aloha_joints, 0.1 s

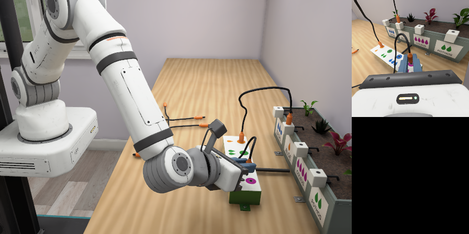R joints 42 48 93 83 70 44, 656 -251 95, 72 62 -33, 64 -77 -3, 12. Torso joints 382. Base. Camera 544 -823 464, -7 91 -41, 100 8 0
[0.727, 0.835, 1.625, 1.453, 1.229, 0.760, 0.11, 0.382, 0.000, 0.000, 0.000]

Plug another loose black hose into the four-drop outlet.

[0.711, 0.881, 1.600, 1.498, 1.274, 0.701, 0.00, 0.382, 0.000, 0.000, 0.000]
